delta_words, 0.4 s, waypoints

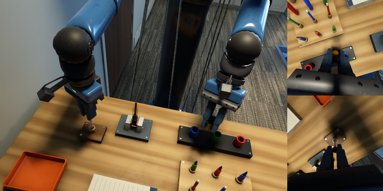R -128 469 368, 0 100 0, -78 0 62, 14. L 216 466 338, -18 91 -38, -77 11 63, 20. Base. Camera 580, 5 73 69, 100 -6 0

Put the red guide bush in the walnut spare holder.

R down 10 tipaway 0 close 14 L right 0 close 20 B500500500
